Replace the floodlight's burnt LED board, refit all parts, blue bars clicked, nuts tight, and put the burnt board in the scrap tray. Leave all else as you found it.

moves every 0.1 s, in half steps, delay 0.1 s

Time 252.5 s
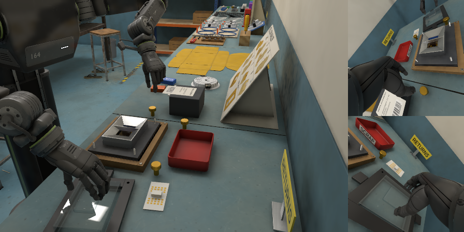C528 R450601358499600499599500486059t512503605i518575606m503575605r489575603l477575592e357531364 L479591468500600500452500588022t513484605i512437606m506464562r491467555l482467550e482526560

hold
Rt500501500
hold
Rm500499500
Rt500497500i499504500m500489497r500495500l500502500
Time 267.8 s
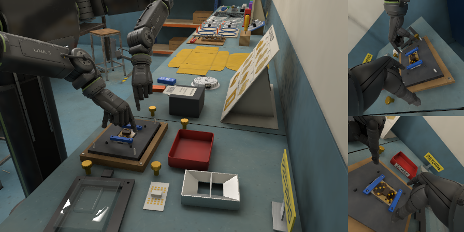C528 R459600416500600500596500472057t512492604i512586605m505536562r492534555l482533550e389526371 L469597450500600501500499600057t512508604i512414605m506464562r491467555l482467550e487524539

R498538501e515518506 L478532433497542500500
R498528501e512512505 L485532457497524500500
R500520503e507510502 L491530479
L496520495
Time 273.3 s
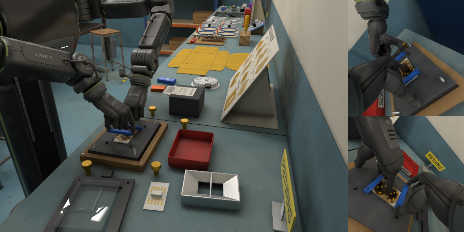C528 R459603416500600500596500472041t515503605i516577606m505537553r491536547l482535543e389527371 L465607436499600496528504596057t512508604i513413604m506464562r491467555l482467550e487530524

hold
hold
hold
R491504471t504535494i499465494 L498512504
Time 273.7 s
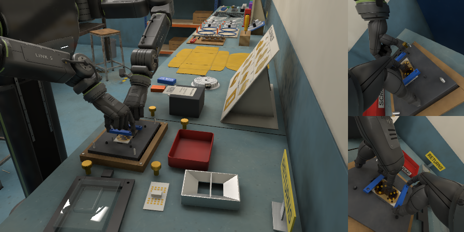C528 R459603416500600500596500472041t515503605i516577606m505537553r491536547l482535543e390528371 L465607436499600496528504596057t512508604i513414605m506464562r491467555l482467550e487530524

R484510446500502500500t504529497i498471497e460498484 L498504504e497490487
R483522439t502525498i498475498 L498496504
R484528453t499522498i501479499 L497488505i502505501
R489530475t497520499i502482500 L497474505i502502500
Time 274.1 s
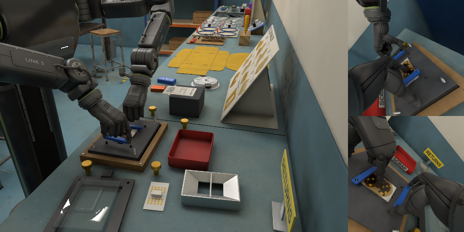C528 R457605408500600500596500471042t519502605i510576605m505537553r491536547l482535543e384528369 L465607436500600498528502596055t512508604i514418606m506464562r491467555l482467550e487529523

R495522491t496519499i503483500 L499462506i501499499
R497514500t496517500i503483501 L498466504i499494498
R498508501t497516500i502484501 L497480503i498492498
R498504501
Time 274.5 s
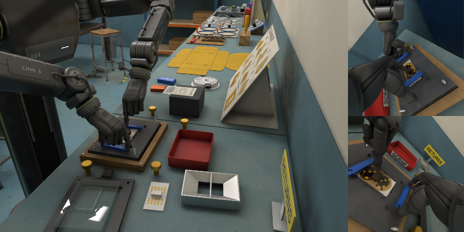C528 R456609406500600500596500471042t515503605i511578606m505537553r491536547l482535543e382530368 L465602437500600500528500596054t513508604i514420607m506464562r491467555l482467550e487526524

Rt499514500i501486500
hold
hold
Ri502486501
hold
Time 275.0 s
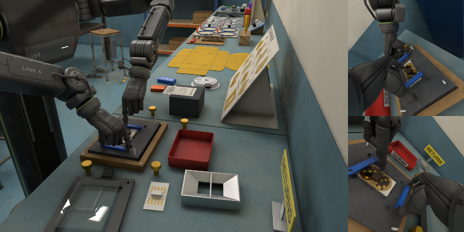C528 R456609406500600500596500471042t514502605i511578605m505537553r491536547l482535543e383530368 L465601437500600500528500596057t513508604i513414605m506464562r491467555l482467550e487525524

hold
Rt499507500i500493500
R498500501t500499500i499500500
R498498501i499501500
R498494501t500498500i500501500
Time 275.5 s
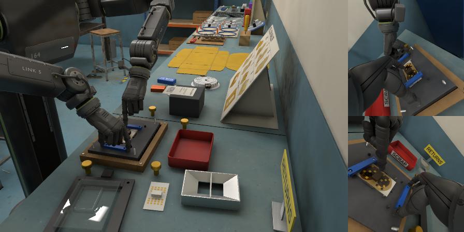C528 R456609406500600500596500471044t514501605i511579605m505537553r491536547l482535543e383530368 L465601437500600500528500596057t513508604i513414605m506464562r491467555l482467550e487525524

R498484501t500498500i500501500
R498476501499496498500t500497500i500502500
R500472503500474500500t500494500i501506500m500499503r500498502l500498502
R500474503500448500500t499494500m500500505r500498503l500499502e471486493 L498500501500496500500
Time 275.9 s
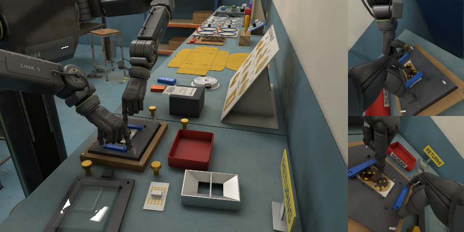C528 R456607406500600500596500472049t514498605i511582605m505537553r491536547l482535543e382529368 L465601437500600500528500596057t513508604i513414605m506464562r491467555l482467550e487525524

R501476504500426500500t499496499m500500505r500498506l501498504e463484490 L497500500502472499500
R499480508500416500500m500500505e471494493 L497502497502446499500
R502484512499412498500t499499500m500500504l500500501e479500494 L495500494500424500500
R503490516499410498500m500500503r500500502l500500501e496500498 L496500493498414501500
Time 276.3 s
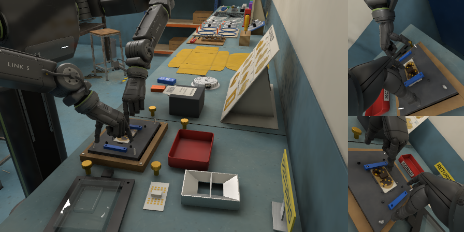C528 R456603407499600500599501512056t513493604i512586605m505537559r491534553l482533547e377527367 L465602436500600501511499599057t513508604i513414605m506464562r491467555l482467550e486524523

R507494518500410497500m500500502l500500501e513504503 L499498490497410500500
R508496519500408497500r500500502 L501500492497410500500
R508498519502408499500l500500501 L499502493497412500500
R504498520502408499500l500500501 L498504494499412498500e492530444
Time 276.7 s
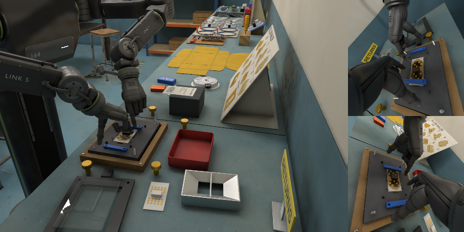C528 R457602410499600499576501565056t512493604i512586605m505537562r491533555l482533548e378529367 L465602435499600501455499589057t513508604i513414605m506464562r491467555l482467550e487533520

R504502520502408499500l500500501 L496506495499412498500e485504429
R502506522502412499500l501500501 L496506498500412500500e474472410
R503514516502434499500 L497508500500412500500e467454405
R501520510502460499500l501500501 L498508501502416499500e459448401
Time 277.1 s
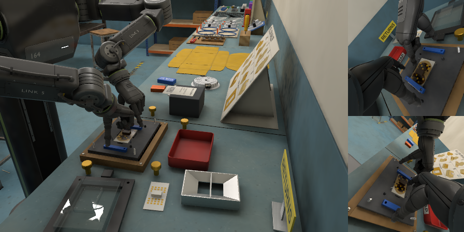C528 R458603412500600500540500592056t512493604i512586605m505537562r491534555l482533549e383535368 L464603434499600500421499561057t513508604i513414605m506464562r491467555l482467550e485533511

R498518504500482500500 L498516501502434499500e464460423
L498522501502458499500e472480445
L500526503e482496466
L501522504e489496481
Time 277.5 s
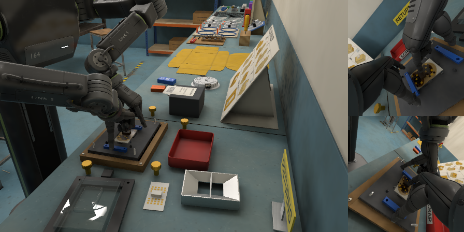C528 R458606413500600500528500596056t512493604i512586605m505537562r491534556l482533550e387538370 L464606433500600500404500529057t513508604i513414605m506464562r491467555l482467550e478526496

hold
L500506503500500500500
L498500501
hold
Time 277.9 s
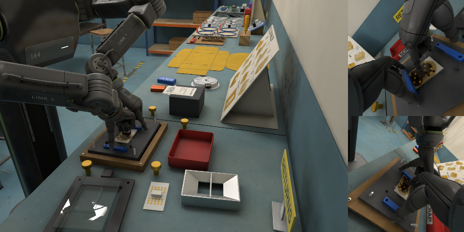C528 R458606413500600500528500596056t512493604i512586605m505537562r491534556l482533550e387538370 L464608434500600500404500528057t513508604i513414605m506464562r491467555l482467550e478525495

hold
hold
hold
R499498506 L500500503
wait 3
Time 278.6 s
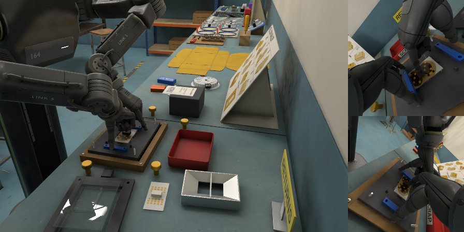C528 R458606413500600500528500596056t512493604i512586605m505537562r491534556l482533550e387538370 L464608434500600500404500528057t513508604i513414605m506464562r491467555l482467550e478526495

hold
R500504503 L500500503t500493500i499505500e497494497
R500508503 Le495490494
R498512501 Lt500494500i500505500
R498514501 Lt500494500i500505500
R498516501 Lt500499500i500506500
